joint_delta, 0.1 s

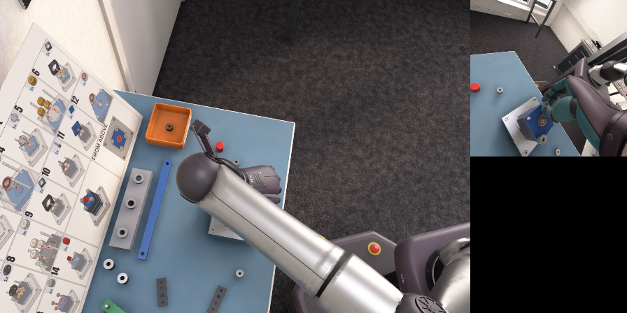R joints -11 54 -67 76 17 100 121, 431 -256 108, 1 -1 -100, -100 -8 0, 7, tips 16 36 125, 25 58 125, 6 58 125, -10 42 56, -22 42 51. Torso joints 610. Base. Camera 584 14 925, -15 -40 -91, -97 24 6

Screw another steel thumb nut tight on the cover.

R524511503476522541532493t500501499i499499500r500500500l501499500 B500500500
